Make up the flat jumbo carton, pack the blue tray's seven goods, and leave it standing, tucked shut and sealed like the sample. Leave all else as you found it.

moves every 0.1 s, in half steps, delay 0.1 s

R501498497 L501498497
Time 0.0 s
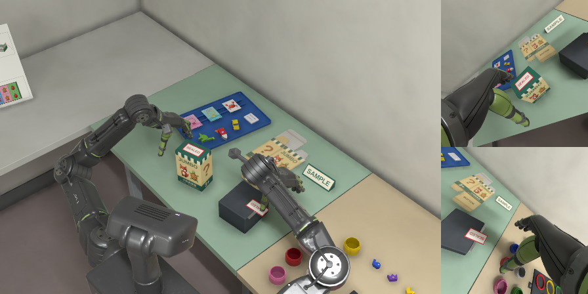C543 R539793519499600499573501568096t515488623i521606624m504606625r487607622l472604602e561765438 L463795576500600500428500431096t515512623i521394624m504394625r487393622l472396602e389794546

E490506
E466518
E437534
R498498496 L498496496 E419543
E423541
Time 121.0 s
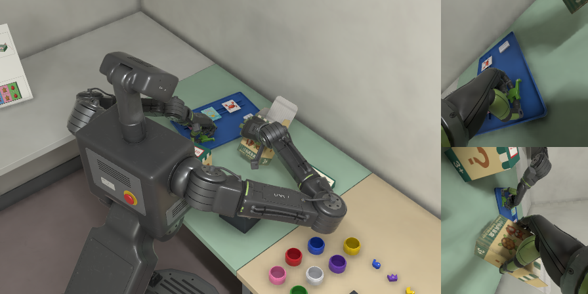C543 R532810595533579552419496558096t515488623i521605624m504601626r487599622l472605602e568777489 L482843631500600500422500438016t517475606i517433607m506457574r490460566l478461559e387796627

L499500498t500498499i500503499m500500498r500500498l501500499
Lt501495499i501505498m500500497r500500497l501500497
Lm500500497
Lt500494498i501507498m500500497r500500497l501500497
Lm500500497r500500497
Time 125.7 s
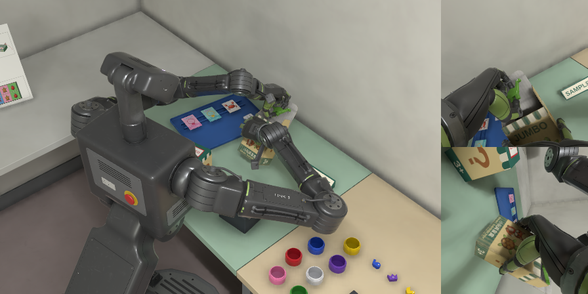C543 R532810595533579552419496558096t515486622i522606624m503601626r487599622l472605602e568777489 L547793610520598502427516434015t516474607i517433608m506455563r490457555l478458551e452776620

Rt500513503i499491502m501494500
hold
hold
hold
Lt500497499i501504498
L496496498t501500500i500501500
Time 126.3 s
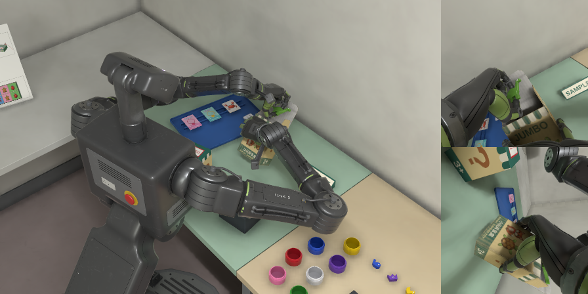C543 R532810595533579552419496558096t516488623i521605624m504600626r487599622l472605602e568777489 L546794610520598502427516434015t516474607i517433608m506455563r490457555l478458551e452777620

Lt500502500i500498500
L497496500t499505501i499495500
Lt499509500i499489499m500501503r500501502l500501501
Lt498510500i498489500m500501506r500502506l501503503
Lt498506500i499493500r500501504l500501504
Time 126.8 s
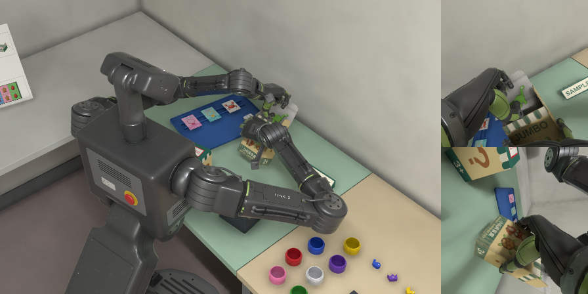C543 R532810595533579552419496558096t516488623i521605624m504600626r487599622l472605602e568777489 L546793610520598502427516434023t516479608i517428608m506455563r490458556l478458551e452776620

Lt500503500m500500506r500502504l501501506
Lt501500500m500500505r500501505
Lm500501505l501501504
Lr500499503
L497496500r500500502
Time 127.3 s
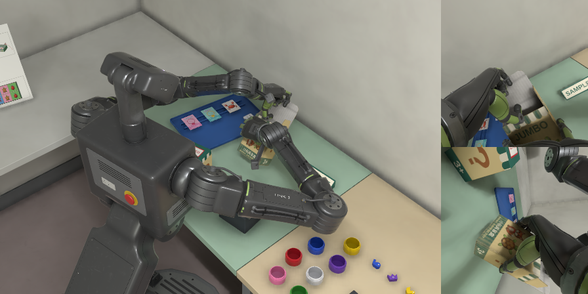C543 R532810595533579552419496558096t516488623i521605624m504600626r487599622l472605602e568777489 L546793610520598502427516434032t516485607i516421608m506456572r490460564l479460558e452776620

L497490500l500500501
L498480501
R497498500502500499500 L498466504e505474503
R498496501503500498500 L496450511
R500494503507500492500 L488450530500500503500
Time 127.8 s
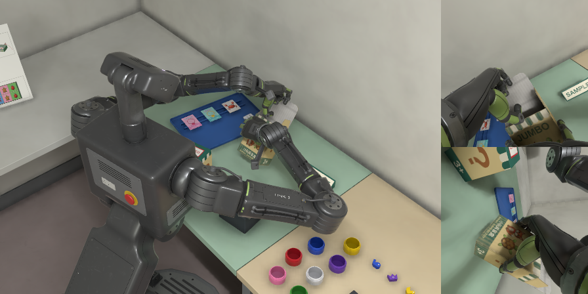C543 R532810595533579552419496558096t516488623i521605624m504600626r487599622l472605602e568777489 L547790610520598502427516434031t516485607i516421608m506457574r490460566l479461560e453774621

R502492503512500486500 L478466556499502506500
R505490506516500482500 L468486579500504510500
R507488509519500479500 L462500594499506511500
R510486513521500475500 L460514595499506511500
R511486511523500474500 L463526588500504510500
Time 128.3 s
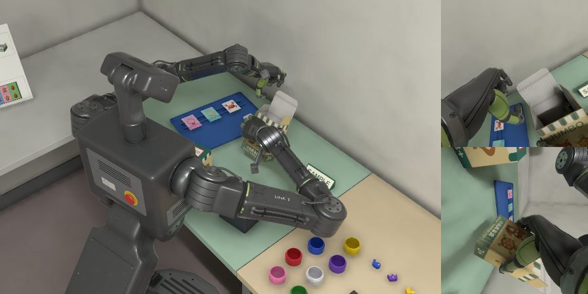C543 R534808597542567561419499558096t516488623i521605624m504600626r487599622l472605602e567779488 L540783626513599501424511436031t516485607i516421608m506457574r490460566l479461560e447769626

R511484511526500472500 L469540573501504507500
R513484513528502468500 L475556558501502507500
R512484516530502466500 L477570549499502506500e472524510
R515484516530500466500 L479578542501502504500
R516484518530500466500 L481582541501502504500
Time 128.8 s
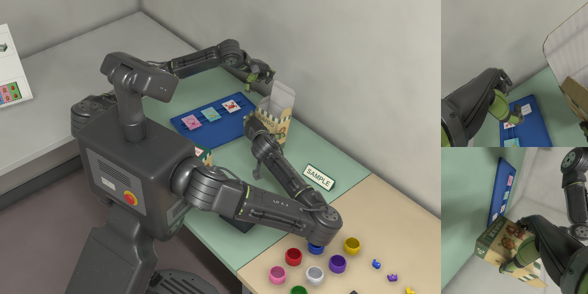C543 R539803602557537573420507560096t516488623i521605624m504600626r487599622l472605602e564786485 L532796645506600500421504438031t516485607i516421608m506457574r490460566l479461560e438773630

R516482518531500465500 L483582539501502504500
R518482516531500465500 L483578539500502503500
R518484516528502468500 L483574536500502503500
R514486514525502473500 L485562530500500503500
R509490511518500481500 L489542521501500502500
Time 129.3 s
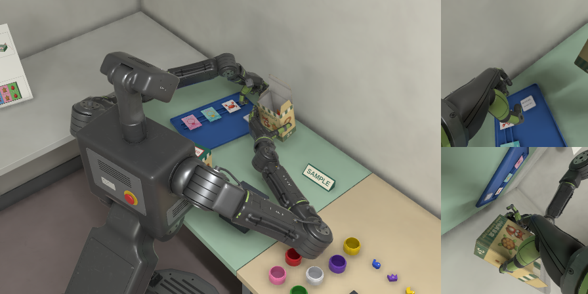C543 R544798606563498578423514563096t516488623i521605624m504600626r487599622l472605602e559797483 L528818656501600500420501440031t516485607i516421608m506457574r490460566l479461560e433782630

R504494505511500489500 L493522513501500502500
L497508505
hold
hold
hold
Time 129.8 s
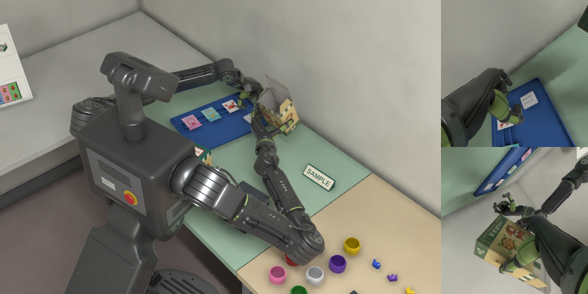C543 R546797608562485577425515564096t516488623i521605624m504600626r487599622l472605602e555803483 L526825659500600500420500440031t516485607i516421608m506457574r490460566l479461560e432784629

L496524495
L497550492
L497560492
L496554495
L498546497
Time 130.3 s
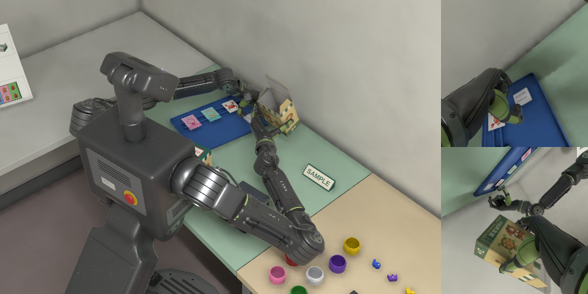C543 R546797608562485577425515564096t516488623i521605624m504600626r487599622l472605602e555803483 L526834658500600500420500440031t516485607i516421608m506457574r490460566l479461560e432789627

L499536498
L499522498
Rt499511503i501493502m499494500r500497501 L497514500
L497506500e501496502
hold
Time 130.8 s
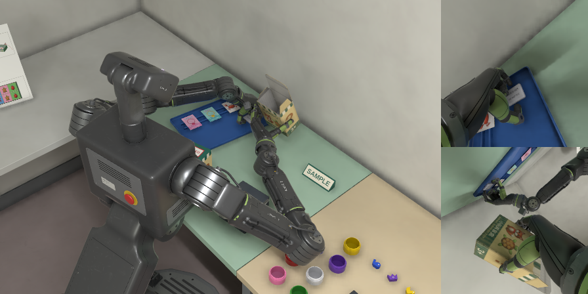C543 R546797608562485577425515564096t516487623i521605624m504600626r487599622l472605602e555803483 L526843658500600500420500440031t516485607i516421608m506457574r490460566l479461560e432792625

Rr500499500
hold
Lt501496499i501505500
hold
hold
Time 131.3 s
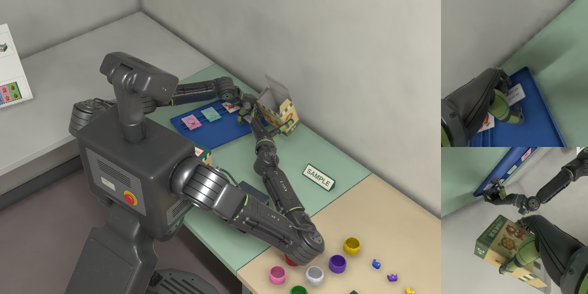C543 R546797608562485577425515564096t516487623i522605624m504601626r487600622l472605602e555803483 L526843658500600500420500440030t516484607i516422608m506457574r490460566l479461560e432792626

Lt500495500i500505500
Li500505500
Lt500497500i500505500
Lt500502500i500501500
Lt500500499i500502499m500500498r500499498l500500498
Lt500498499i500502499m500500497r500500497
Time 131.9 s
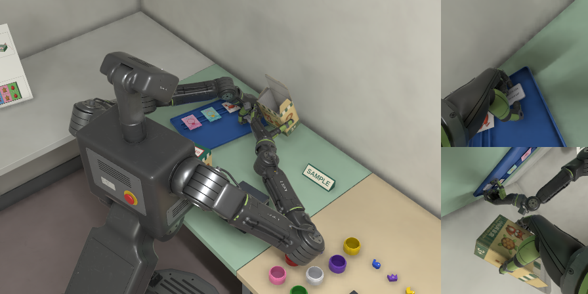C543 R546797608562485577425515564096t516487623i522605624m504601626r487600622l472605602e555803483 L526843658500600500420500440022t516480607i517429607m506457574r490460566l479461560e432792626

Lt500496499i500504499m500500497r500500497l501500497
Lm500500497r500500497
L499500498t500497500m500500497r500500497l501499498
Lm500500497r500500497l500500498
Lt501496500i501504500m500500497r500500497l500500498
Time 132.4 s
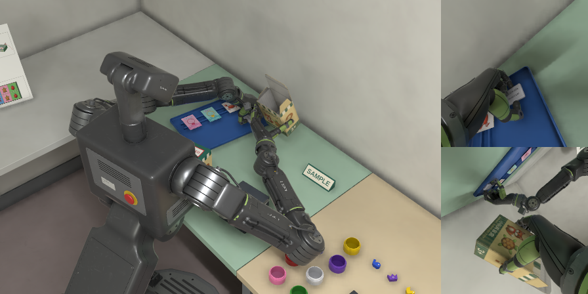C543 R546797608562485577425515564096t516487623i522605624m504601626r487600622l472605602e555803483 L526843658500600500420500440020t516478606i517430607m506457569r490460561l479460556e432792626

Lm500500497l500500498
hold
Li500504499m500499498r499499499l500499498
Ri499492502m501494500r500498500 L497500500
L497494500
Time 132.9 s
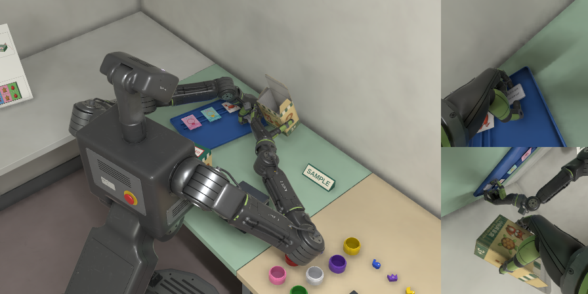C543 R546797608562485577425515564096t516487623i522605624m504601626r487600622l472605602e555803483 L526843658500600500420500440019t517477606i517431607m506456565r490460558l479460553e432792626

L497488500r500499499l500499499
L499478498
L499470498
R493498495494500505500 L499466496
R490502490486500514500 L501462494
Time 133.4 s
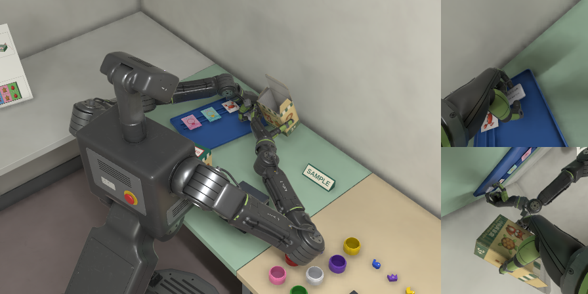C543 R546797608563486577425515564096t516487623i521605624m504601626r487600622l472605602e555803483 L526839658500600500420500440019t517477607i517431607m506456565r490459557l478459552e432790627

R483508485477500526500 L503444488500500497500
R477512480469500535500 L505426481
R474512477464500539500 L509408470500498497500
R474514477463500540500 L513400462499498496500
R475514479463500540500 L517398454499498496500e519456508
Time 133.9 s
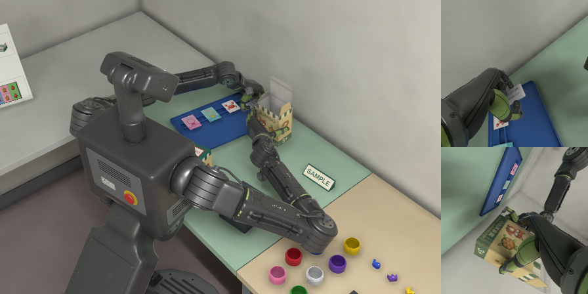C543 R541801603561523576421510561096t516487623i521605624m504601626r487600622l472605602e562790484 L528821652502600500421502439019t517477607i517431607m506456565r490458557l478459552e432785629

R477512480464500539500 L519394450501498494500
R479512481466502537500 L521394445501498494500
R481514482466502537500 L519394444499498493500
R479514483467500536500 L519398444499496493500
R480512485469500535500 L521406443499496493500
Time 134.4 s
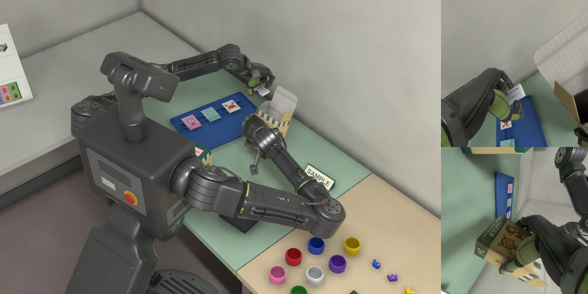C543 R535806598546564561420501560096t516487623i521605624m504601626r487600622l472605602e567780488 L535793639508600501422507438019t517477607i517431607m506456565r490458557l478459552e439774630

R484508487475500527500 L525430432499498493500
R488504492484500518500 L530458422499496493500
R492502496492500509500 L533486416500496490500
Rm499494500r501497501 L531508414501496489500e535508473
L524526430501496492500
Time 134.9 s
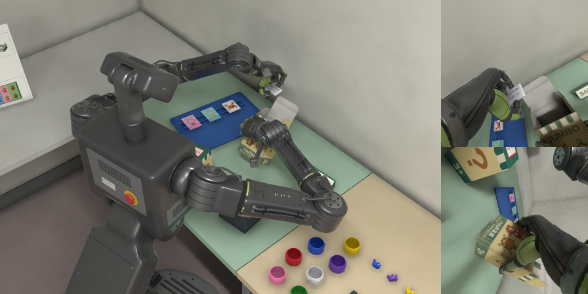C543 R532809595533581549420497560096t516487623i521605624m504601626r487600622l472605602e568776490 L544780619516599501425513435019t517477607i517431607m506456565r490458557l478459552e450768624

L516536452499498493500
L503546475
Rm500494500r500499500 L497546490
L494536499
L496524498
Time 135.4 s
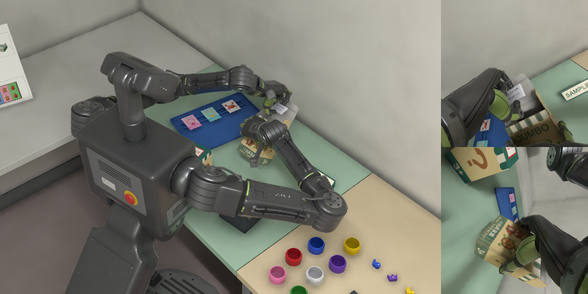C543 R532809595533581549420497560096t516487623i521605624m503601626r487600622l472605602e568776491 L547792610520598501427516434019t517477607i517431607m506456565r490458557l478459552e453774620

L496510498
hold
hold
Lt500498499i501503500r500499500
Lt500499500i500501500
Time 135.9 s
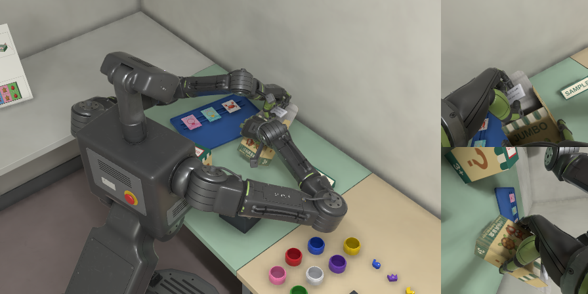C543 R532809595533581549420497560096t516487623i521605624m503601626r487600622l472605602e568777490 L547794610520598501427516434019t517477607i517431607m506456565r490458557l478459552e452776620

Lt500501500i500499500r500501500
Lt499504500i499497499r500501500
Lt498506501i500495499
Lt498508501i499493500m500501504r500500502l500500502
Lt497507500i499494500m500500506r500499504l500500503
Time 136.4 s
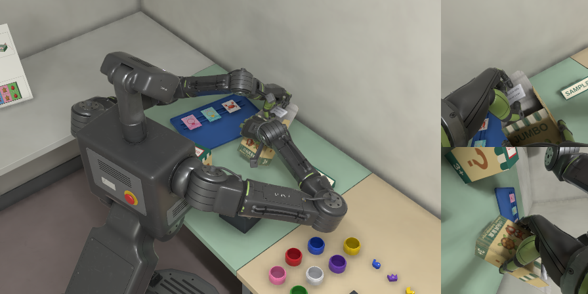C543 R532809595533581549420497560096t516487623i521605624m504601626r487600622l472605602e568777491 L547794610520598501427516434024t517480607i517427607m506456565r490459557l478459552e452776620

Lt497506499m500501507r500501506l500501504
Lt499505499m500500505r500500504l501502505
L496498498t500501500i500502500m500500504r500501505l501502505
L496496498t501497499i501505499m500499500r500500501l501501502
L497486500m500500497r500500497l500500498
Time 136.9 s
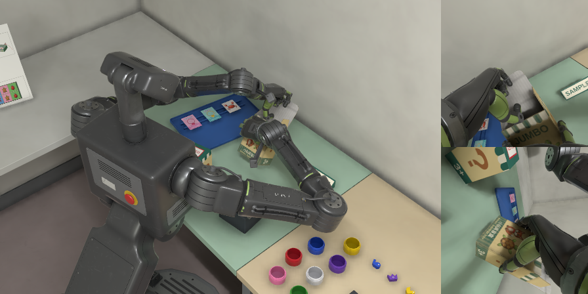C543 R532809595533581549420497560096t516488623i521605624m504601626r487600622l472605602e568777491 L547793610520598501427515434029t515483607i516423607m506457573r490459565l479461559e452776620

L498474501t500497499r500500497l501500497
L493456508500500500500t500502500i499497501m500500502r500500502l500500502
L482444519r500500502l500500502
L460454539501502504500r500500502l500500502e471476528
L439476558501506507500r500500502l500500501e448486541
